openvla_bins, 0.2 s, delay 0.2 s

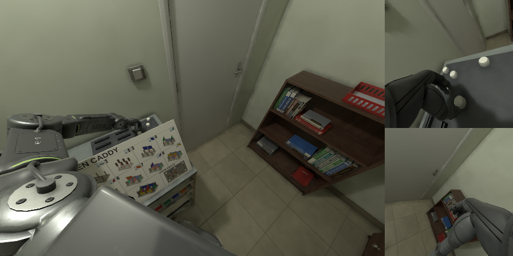R 428 -118 250, 0 66 75, 39 -69 61, 81, tips 13 -10 103, 18 89 104, 3 90 105, -11 90 102, -24 88 86. L -351 12 824, 0 66 75, -18 74 -65, 35, tips 12 -16 104, 20 -63 105, 5 -63 106, -8 -34 55, -18 -33 50. Base. Head 23 49. Camera 678, 0 -66 -75

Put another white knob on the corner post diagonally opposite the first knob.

128 128 128 128 128 128 255 128 128 128 128 128 128 128 128 128 128 128 128 128 128 128 128 133 134 128 128 128 110 128 128 128 128 128 128 128 128 128 128 128 128 128 128 128 128 128 128 128 128
